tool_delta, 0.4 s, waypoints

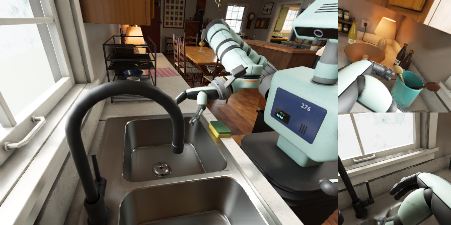R 45 217 357, -45 61 -65, -82 0 57, 44, tips 13 11 104, 20 67 105, 6 67 105. L 168 132 46, -88 46 -15, -22 -11 97, 81, tips 13 10 103, 18 -89 104, 3 -89 105. Camera 1355, 2 50 87, 100 -4 0

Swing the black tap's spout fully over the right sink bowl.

R570466509501514498501t500500500i500501500m500501500 L500501500
